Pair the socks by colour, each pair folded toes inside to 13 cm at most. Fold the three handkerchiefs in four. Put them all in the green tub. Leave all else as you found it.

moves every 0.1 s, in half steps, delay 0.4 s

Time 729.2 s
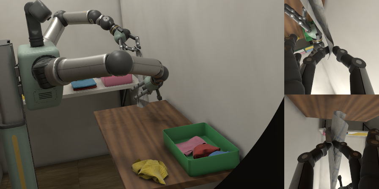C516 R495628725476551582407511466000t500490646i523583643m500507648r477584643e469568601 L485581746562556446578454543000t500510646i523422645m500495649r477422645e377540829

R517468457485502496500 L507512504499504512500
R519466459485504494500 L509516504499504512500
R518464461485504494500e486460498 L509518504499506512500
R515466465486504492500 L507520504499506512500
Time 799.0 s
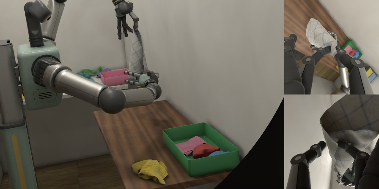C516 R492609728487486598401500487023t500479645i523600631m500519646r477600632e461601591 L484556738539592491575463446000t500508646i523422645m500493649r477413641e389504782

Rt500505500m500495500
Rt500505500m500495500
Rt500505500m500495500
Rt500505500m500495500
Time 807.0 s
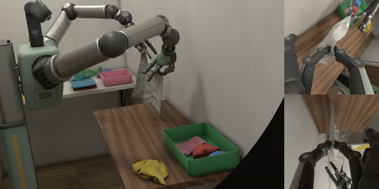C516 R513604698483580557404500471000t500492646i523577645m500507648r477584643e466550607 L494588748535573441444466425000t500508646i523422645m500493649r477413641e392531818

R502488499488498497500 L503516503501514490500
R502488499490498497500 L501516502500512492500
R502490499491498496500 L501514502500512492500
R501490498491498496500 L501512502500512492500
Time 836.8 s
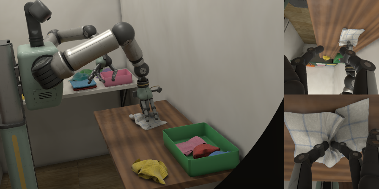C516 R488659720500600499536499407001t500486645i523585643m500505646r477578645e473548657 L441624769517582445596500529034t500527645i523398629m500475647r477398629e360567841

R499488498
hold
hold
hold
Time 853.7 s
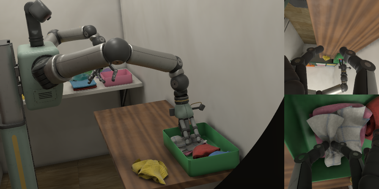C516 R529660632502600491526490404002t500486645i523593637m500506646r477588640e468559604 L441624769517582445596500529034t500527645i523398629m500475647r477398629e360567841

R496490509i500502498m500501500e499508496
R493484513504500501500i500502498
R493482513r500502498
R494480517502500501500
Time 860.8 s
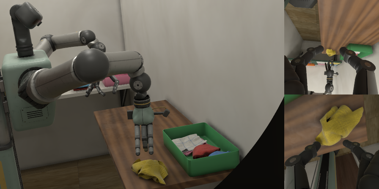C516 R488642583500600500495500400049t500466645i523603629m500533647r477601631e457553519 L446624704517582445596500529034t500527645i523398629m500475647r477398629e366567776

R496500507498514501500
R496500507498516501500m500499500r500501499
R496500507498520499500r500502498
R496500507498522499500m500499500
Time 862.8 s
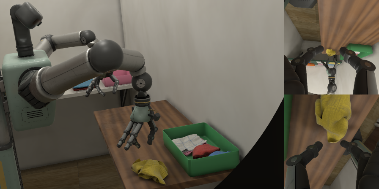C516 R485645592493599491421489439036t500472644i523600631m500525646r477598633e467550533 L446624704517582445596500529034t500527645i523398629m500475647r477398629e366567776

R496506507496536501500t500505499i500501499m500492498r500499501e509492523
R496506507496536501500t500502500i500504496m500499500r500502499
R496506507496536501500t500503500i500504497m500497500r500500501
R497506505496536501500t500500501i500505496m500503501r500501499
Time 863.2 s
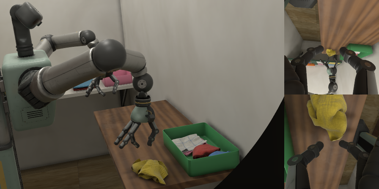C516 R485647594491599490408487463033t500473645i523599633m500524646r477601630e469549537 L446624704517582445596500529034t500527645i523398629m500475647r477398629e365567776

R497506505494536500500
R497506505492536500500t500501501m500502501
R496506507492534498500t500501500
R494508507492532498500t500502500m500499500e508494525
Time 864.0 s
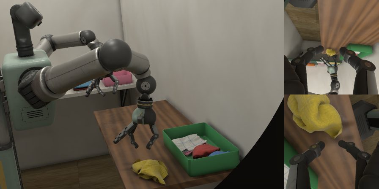C516 R484650597484598487402487517028t500476645i523602630m500522647r477602629e473550543 L446624704517582445596500529034t500527645i523398629m500475647r477398629e365567776

R495510503492528498500t500504499i500500499m500495499r500499501
R495508503492528498500t500501500i500501499m500499500r500500499
R494508500492528498500t500503499i500501499m500496499r500499500
R494506500492526498500t500501500m500500501r500501499e504496516
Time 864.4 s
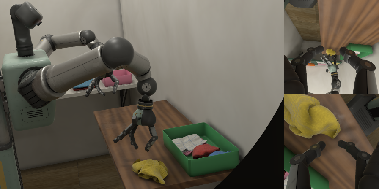C516 R483652598482597484410490543025t500478645i523602630m500521647r477602629e475551546 L446624704517582445596500529034t500527645i523398629m500475647r477398629e365567776

R496506501494524498500t500500501i500504497
R496506501494522498500t500499500i500503497m500501500
R496508501494522500500t500500501i500502498
R496508501494520500500t500501500
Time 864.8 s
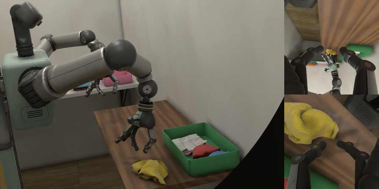C516 R482654599480596482419494559020t500480645i523600632m500518646r477602629e476552549 L446624704517582445596500529034t500527645i523398629m500475647r477398629e365567776

R496506499496518499500e502502507
R496504499496518499500
R496504499496516499500
R496504499496512499500
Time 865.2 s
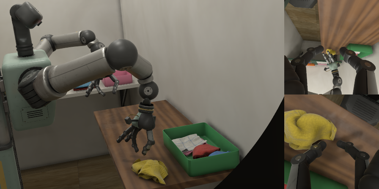C516 R481656599477595481430497571021t500479645i523602629m500519646r477603629e477553551 L446624704517582445596500529034t500527645i523398629m500475647r477398629e365567776

hold
R498500499500502500500
hold
hold
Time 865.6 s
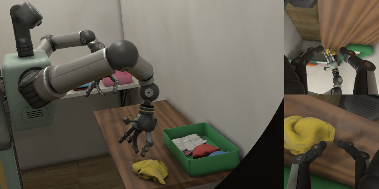C516 R481657599475595481439500579021t500480645i523603629m500519646r477603629e478554551 L446624704517582445596500529034t500527645i523398629m500475647r477398629e365567776

R497504497
R495510495
R491516494
R490520491
R490522491
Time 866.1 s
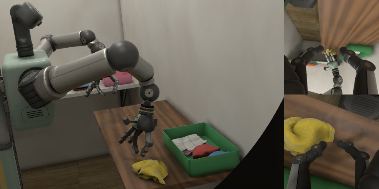C516 R481657599475595481440500580021t500480645i523603629m500519646r477603629e478554551 L446624704517582445596500529034t500527645i523398629m500475647r477398629e365567776

R492522492
R491518494
R493514494
hold
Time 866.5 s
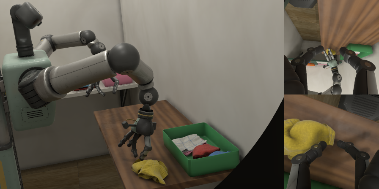C516 R479662598475595481440500580021t500480645i523603629m500519646r477603629e478557550 L446624704517582445596500529034t500527645i523398629m500475647r477398629e365567776

hold
hold
R496502499m500499501
R494504498
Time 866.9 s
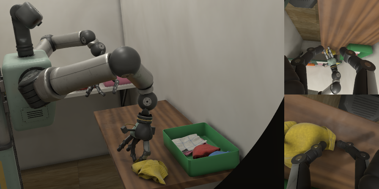C516 R478665597475595481440500580021t500480645i523603629m500519646r477603629e479559550 L446624704517582445596500529034t500527645i523398629m500475647r477398629e365567776

R495504497m500499500
R495504497
hold
hold
hold
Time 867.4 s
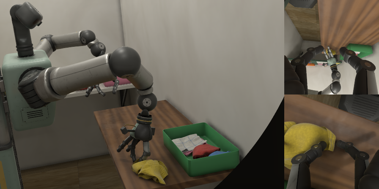C516 R478665597475595481440500580020t500480645i523603629m500518647r477603629e479559550 L446624704517582445596500529034t500527645i523398629m500475647r477398629e365567776

hold
Rt500504500m500497500
Rt500506500m500495500
hold
Rt500506500m500495500
Rt500506500m500495500
Rt500506500m500495500
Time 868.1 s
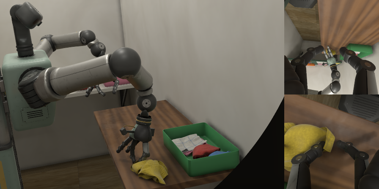C516 R477666597475595481440500580017t500482645i523603629m500516646r477603629e479559549 L446624704517582445596500529034t500527645i523398629m500475647r477398629e365567776

Rt500506500m500495500
Rt500506500m500495500
Rt500506500m500495500
Rt500507499m500493499
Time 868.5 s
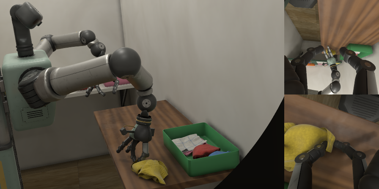C516 R477666597475595481440500580004t500488645i523603629m500510647r477603629e479559549 L446624704517582445596500529034t500527645i523398629m500475647r477398629e365567776

Rt500504498m500496498
Rt500508497i500498501m500490496r500498502
Rt500511495i500494505m500485493r500494505
Rt500512494i500494505m500483492r500494505
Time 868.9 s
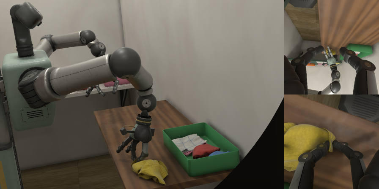C516 R477666597475595481440500580000t500492647i523603629m500509648r477603629e479559549 L446624704517582445596500529034t500527645i523398629m500475647r477398629e365567776

Ri500494505r500494505
Ri500494505r500494505
Ri500493505r500493505
Ri500493504r500493505
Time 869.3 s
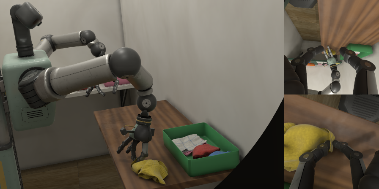C516 R477666597475595481440500580000t500492646i523598633m500509648r477598633e479559549 L446624704517582445596500529034t500527645i523398629m500475647r477398629e365567776

Ri500493504r500494504
Ri500493504r500494504
Ri500493504
Ri500493504
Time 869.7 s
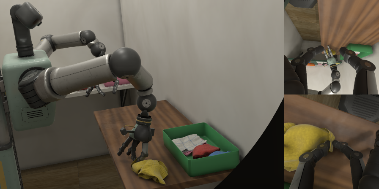C516 R477666597475595481440500580000t500492646i523590639m500508648r477591639e479559549 L446624704517582445596500529034t500527645i523398629m500475647r477398629e365567776

Ri500494503r500499500
R498496499
R500490500501498498500r500499500 L500498500498500499500
R500484500501496496500r500497501 L501496502
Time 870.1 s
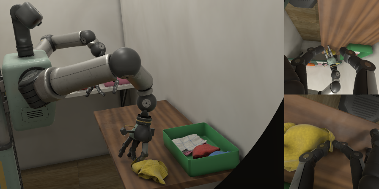C516 R477666597475595481440500580000t500492646i523582643m500508648r477585642e479559549 L446624704517582445596500529034t500527645i523398629m500475647r477398629e365567776

R502480501503496497500r500496502 L501496502498500499500
R504476501503496497500r500496502 L501496502497500497500
R502474501503494497500r500496502 L501498502497500497500
R501474502503494497500 L503498505496500499500
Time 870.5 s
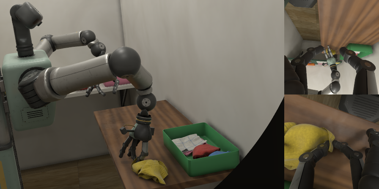C516 R477664597477595481438500579000t500492646i523578645m500508648r477583643e478558549 L447624704517581444596500529034t500527645i523398629m500475647r477398629e365567776

R503470503503494495500e492478500 L503496505496500499500
R503468503503492495500 L505496505494500498500
R503466503503492495500 L505496505494500498500
R503466505503492495500 L504496507494500498500
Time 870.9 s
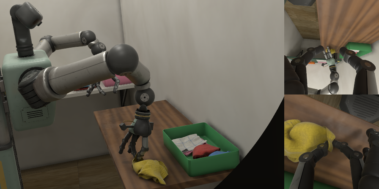C516 R478659598480596483435500576000t500492646i523578645m500508648r477579645e477555547 L447623705518580442596500529034t500527645i523398629m500475647r477398629e364568776

R505464505503492495500 L504496507495500497500
R504462507503492495500e488472499 L504496507495500497500
R504458507504490493500e481458501 L505496505494500498500
R504458509506490493500e479458501 L504494507494500498500
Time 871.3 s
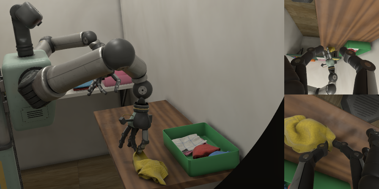C516 R480652599485598484431501572000t500492646i523578645m500508648r477578645e474551546 L449623707518577439596500529034t500527645i523398629m500475647r477398629e363569776

R504456509506490493500e482468497 L506494508494500498500
R504456509504490493500e486476498 L506496508494500498500
R505454512504490493500e486478496 L506496508492500498500
R505454512506488493500e483478494 L508496508493500496500t500499500m500501500
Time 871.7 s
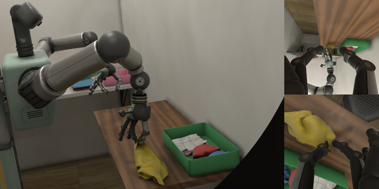C516 R481644601491599486426502568000t500492646i523578645m500508648r477578645e470543545 L450622709520574436596500529034t500527645i523398629m500475647r477398629e362571776

R505452514506486491500 L508494508493500496500
R504450516506486491500e480472497 L506494510492500498500
R504448517506484491500e473462501 L506494510492500498500
R505448522506482491500e472460505 L508496510493500496500
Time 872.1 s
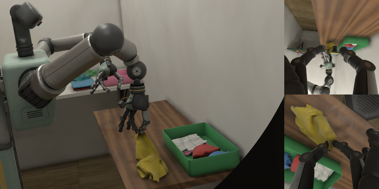C516 R483634603497599489421504561000t500492646i523578645m500508648r477578645e467538544 L452621711521570432596500529034t500527645i523398629m500475647r477398629e361571777

R504446526508482494500e476468504 L508496510493498496500
R503446530508482492500 L508494510492498498500
R502446532508482492500 L508494508492500498500
R502446533506482491500 L508494508492502498500
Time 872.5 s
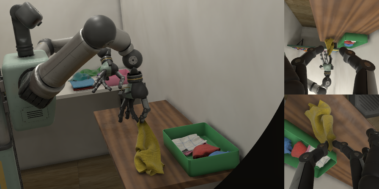C516 R484624608505600494415507552000t500492646i523578645m500508648r477578645e461530543 L454620713522566428596500529032t500526645i523398629m500476647r477398629e361573777

R501444535506484491500 L510494509490500497500
R500446539508482492500 L508494510491500496500
R500446541508482492500 L508494510493500496500
R500448541509482490500e484476514 L508494508492500498500
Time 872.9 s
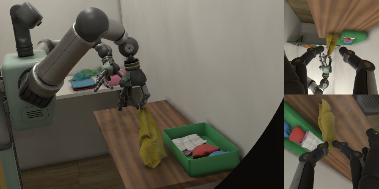C516 R485612615511599500409510540000t500492646i523578645m500508648r477578645e457525544 L456619715523561424596500529032t500526645i523398629m500476647r477398629e361573777

R500450541509482490500t500512495 L508494508490500497500
R500450539508482492500 L508496510491500496500
R500452541508482492500 L510496511493498496500
R500454541506482491500 L508494508492500498500
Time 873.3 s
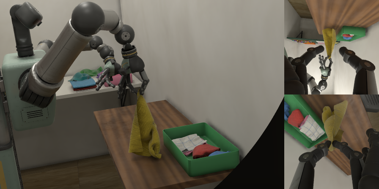C516 R485601624517598508405514528000t500492646i523578645m500508648r477578645e454521547 L459618718524555420596500529032t500526645i523398629m500476647r477398629e361574777

R498456541506484493500 L508494508492500498500
R498458541505486495500 L508494508492500498500t500499500
R500460541505488495500 L508494508491500496500
R499460543505488495500 L508494508491500496500
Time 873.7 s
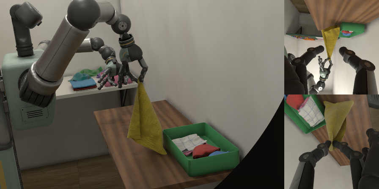C516 R486591634521596515403519516000t500492646i523578645m500508648r477578645e452517550 L461618720525549417596500529032t500526645i523398629m500476647r477398629e362574777

R497462543505488497500e492484531 L508494510492500498500
R497464543505488497500e491484533 L508494508492500498500
R497464543505488497500 L507496506492500498500
R497466543505488497500 L507496506492500498500
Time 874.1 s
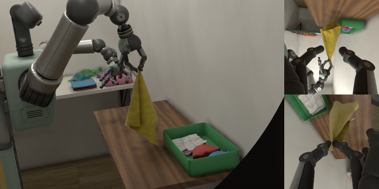C516 R486581645523595522403522507000t500492646i523578645m500508648r477578645e451514555 L463616723526543413596500529032t500525645i523398629m500476647r477398629e362575777

R497466545505488497500 L509494506493500496500
R497468543503488495500 L508494508495498497500
R495470542503490495500 L506494508494500498500
R495470542505490497500 L504494507492500498500
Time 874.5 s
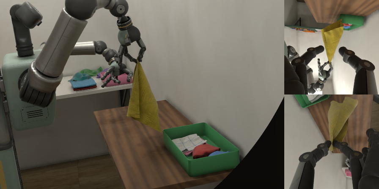C516 R486574654522594526403523499000t500492646i523578645m500508648r477578645e449511562 L465616725527538411596500529031t500525645i523398629m500476647r477398629e364576777

R496472540505490497500 L505496505492500498500
R496474540503490497500 L505496505494500498500m500501500
R494476540503490497500 L507494506495500497500
R494478538505492497500 L505496505494500498500
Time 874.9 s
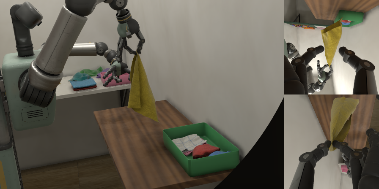C516 R485568664522593530404526492000t500492646i523578645m500508648r477578645e448509569 L467615727528533410596500529031t500525645i523398629m500476647r477398629e365577777

R497480536505492497500 L505496503494500498500
R498480532502492499500 L505496503494500498500
R496482532502492499500 L505496503
R494484530503494497500e488496530 L503496503497498497500
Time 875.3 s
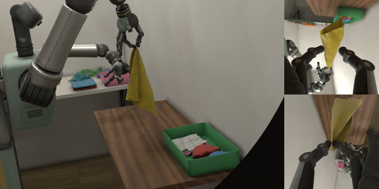C516 R485563673522592533405528486000t500492646i523578645m500508648r477578645e447508576 L468614729528528408596500529031t500525645i523398629m500477647r477398629e366577777

R495484528503494497500 L503494503497498497500
R496484524502494499500 L501496502496500499500
R496486522502494499500 L504496501496500499500
R497490520502496499500 L504498501496500499500
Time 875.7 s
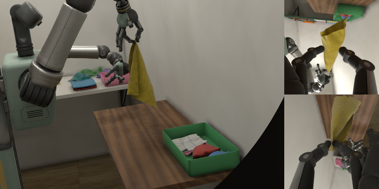C516 R484560681521591536406529481000t500492646i523578645m500508648r477578645e445507582 L470614730529524407596500529031t500525645i523398629m500477647r477398629e367578777

R495492517502496499500
R496492509 L500496500
R498494501
R499498498
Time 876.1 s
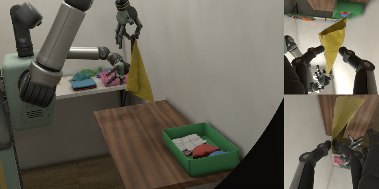C516 R484557687521590538407531478000t500492646i523578645m500508648r477578645e444507587 L471613731529521407596500529031t500525645i523398629m500477647r477398629e367579777

hold
hold
hold
hold
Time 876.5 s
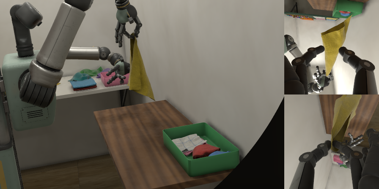C516 R484556689521590539408531477000t500492646i523578645m500508648r477578645e444507588 L471613731529521407596500530031t500525645i523398629m500477647r477398629e368579777

R498498493 L499498496
hold
hold
hold
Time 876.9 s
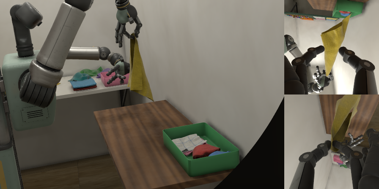C516 R484556689521590539408531477000t500492646i523578645m500508648r477578645e444507588 L471613731529521407596500530031t500525645i523398629m500477647r477398629e368579777

hold
hold
hold
hold
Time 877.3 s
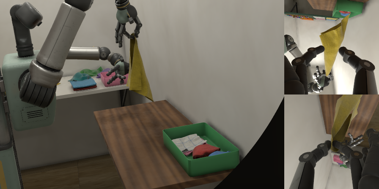C516 R484556688521590539408531477000t500492646i523578645m500508648r477578645e444507588 L471613731529521407596500530031t500525645i523398629m500477647r477398629e368580777

hold
hold
hold
hold
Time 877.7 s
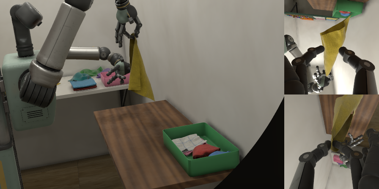C516 R484556688521590539408531477000t500492646i523578645m500508648r477578645e444507588 L471613731529521407596500530031t500525645i523398629m500477647r477398629e368580777

hold
hold
hold
hold
